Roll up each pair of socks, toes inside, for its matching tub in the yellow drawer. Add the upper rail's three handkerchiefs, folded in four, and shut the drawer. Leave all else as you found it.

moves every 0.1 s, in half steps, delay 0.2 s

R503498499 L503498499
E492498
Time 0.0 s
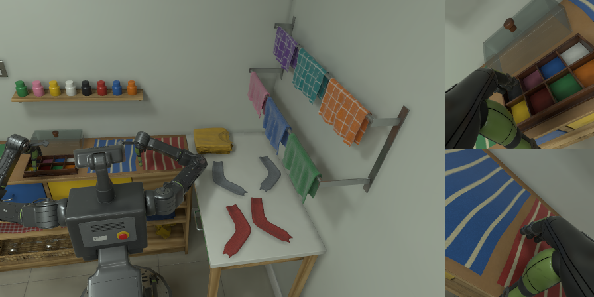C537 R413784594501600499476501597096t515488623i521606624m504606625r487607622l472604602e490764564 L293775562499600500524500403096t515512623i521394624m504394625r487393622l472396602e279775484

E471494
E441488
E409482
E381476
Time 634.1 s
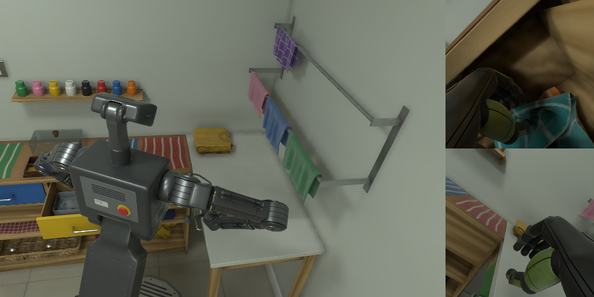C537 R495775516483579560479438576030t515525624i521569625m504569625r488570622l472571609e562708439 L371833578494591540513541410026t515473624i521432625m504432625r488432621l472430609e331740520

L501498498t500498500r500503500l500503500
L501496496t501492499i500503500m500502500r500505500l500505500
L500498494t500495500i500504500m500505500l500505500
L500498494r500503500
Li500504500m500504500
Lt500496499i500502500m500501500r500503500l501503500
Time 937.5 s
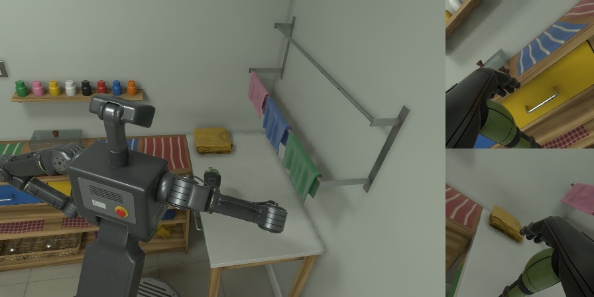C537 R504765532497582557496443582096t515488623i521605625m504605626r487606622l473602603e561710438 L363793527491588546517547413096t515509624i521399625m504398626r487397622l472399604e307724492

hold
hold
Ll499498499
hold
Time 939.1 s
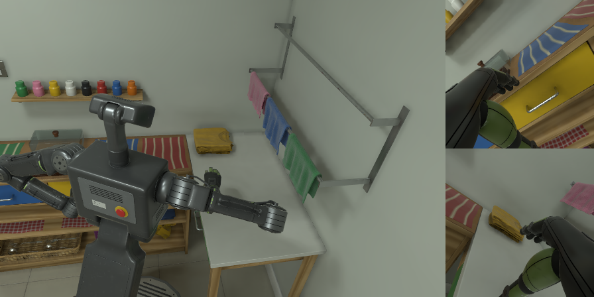C537 R505765532497582557496443582096t515488623i521606624m504606626r487607622l472603603e561710438 L363792526491588546517547413096t515513623i521394624m504394625r487393622l472396602e307724492

hold
hold
hold
hold
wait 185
done
